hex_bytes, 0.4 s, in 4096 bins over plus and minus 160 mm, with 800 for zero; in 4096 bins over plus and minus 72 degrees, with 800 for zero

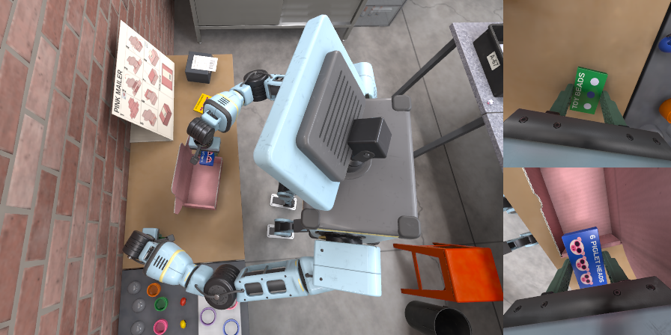R -125 986 358, 0 100 1, -99 0 12, 55. L -316 1075 -3, 1 100 1, 0 1 -100, 50. Base. Camera 1092, 5 96 29, 100 -6 0

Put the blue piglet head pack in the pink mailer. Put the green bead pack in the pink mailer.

C8081F8268048007ED8298008008008008008008D4800800800
